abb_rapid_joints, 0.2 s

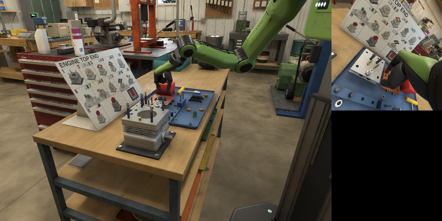R joints 5 32 108 -89 43, 471 -399 939, -8 -12 -99, 75 -66 2, 12, tips 15 28 124, 15 65 126, 6 44 74, -10 40 66. Torso joints 801. Base. Camera 669 476 1240, -21 -89 -42, -97 23 -1
MoveAbsJ [5.0,31.6,107.7,-89.0,42.6], vmax, fine, tool0;
g_MoveTo 11.5;
Set_thumb [15.1,28.0,124.4];
Set_index [15.4,65.4,125.7];
Set_middle [6.2,43.5,73.9];
Set_ring [-9.9,40.2,66.0];
Set_torso [800.6];
Set_base [0.0,0.0,0.0];

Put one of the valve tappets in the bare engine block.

MoveAbsJ [1.5,28.8,109.6,-83.2,35.4], vmax, fine, tool0;
g_MoveTo 11.8;
Set_thumb [15.5,28.0,124.4];
Set_index [15.3,65.8,125.7];
Set_middle [6.1,43.4,73.9];
Set_ring [-9.9,39.8,65.7];
